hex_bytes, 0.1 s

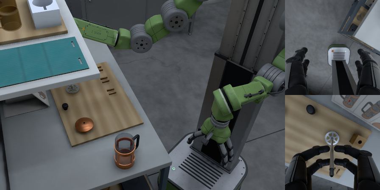R -273 944 1113, -1 100 0, -78 -1 63, 8, tips 19 -13 130, 18 12 130, -18 11 129, -18 -11 129. L 279 915 680, -2 100 0, -75 -1 66, 126, tips 18 74 147, 18 -74 147, -18 -74 147, -18 74 147. Base. Camera 1901, 3 69 72, 100 -4 0

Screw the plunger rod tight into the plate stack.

800800800800800800E4F800800800800800800800800800800800800800800800800800800000800800800800800800800800800800800800800800800
